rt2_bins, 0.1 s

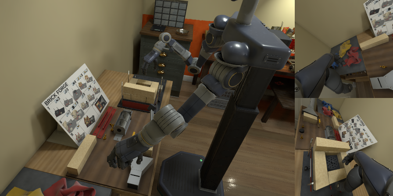R 444 -205 206, 0 -1 -100, 66 75 -1, 64, tips 15 7 124, 23 86 126, 6 86 126, -10 40 66, -21 39 60. L 383 538 254, 0 0 -100, -94 -34 0, 65, tips 15 -7 124, 23 -87 125, 6 -87 126, -10 -40 66, -22 -39 60. Base. Camera 276 930 832, 12 -80 -59, -98 -20 8

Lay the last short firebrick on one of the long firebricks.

0 125 147 127 128 128 135 85 128 128 128 128 128 128 128 128 128 128 128 128 128 128 128 128 128 128 128 128 128 84 128 128 128 128 128 128 128 128 128 128 128 128 128 128 128 128 128 128
